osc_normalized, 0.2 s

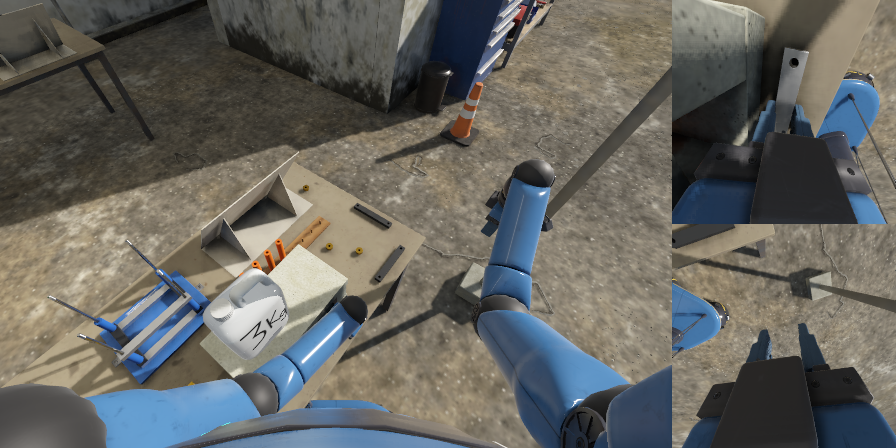R 593 -434 291, 14 -7 -99, 72 -68 14, 40. L 396 -7 17, 12 15 -98, -61 -77 -20, 25. Base. Head 0 54. Camera 103 0 980, 58 0 -81, 0 -100 0

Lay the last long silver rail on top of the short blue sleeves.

[0.000, 0.000, 0.000, 0.000, 0.000, 0.000, 0.14, -0.018, -0.024, 0.007, 0.000, 0.000, 0.000, 0.99, 0.000, 0.000, 0.000, 0.000, 0.000]
